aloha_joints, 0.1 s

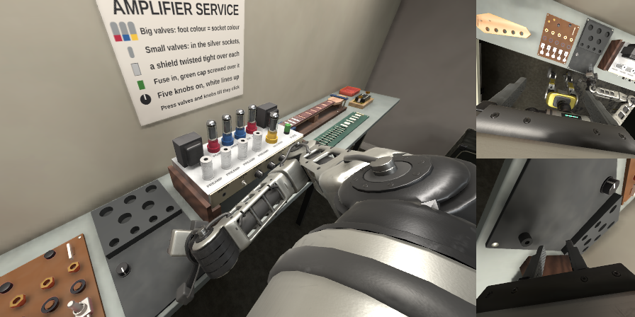R joints 47 49 -92 137 3 -91 -46, 363 -159 41, 68 -6 -73, 53 73 43, 40. L joints 165 9 -144 56 162 -115 26, 373 155 578, 0 0 -100, 0 -100 0, 110. Torso joints 486. Base. Head -48 38. Camera 98 -64 498, 53 -59 -61, -74 -67 0
[2.879, 0.162, -2.519, 0.986, 2.830, -2.008, 0.449, 1.00, 0.823, 0.853, -1.609, 2.383, 0.047, -1.592, -0.799, 0.37, 0.486, 0.000, 0.000, 0.000, -0.837, 0.661]

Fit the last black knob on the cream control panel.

[2.878, 0.162, -2.519, 0.986, 2.830, -2.008, 0.450, 1.00, 0.856, 0.745, -1.487, 2.314, 0.293, -1.640, -0.774, 0.37, 0.486, 0.000, 0.000, 0.000, -0.836, 0.661]
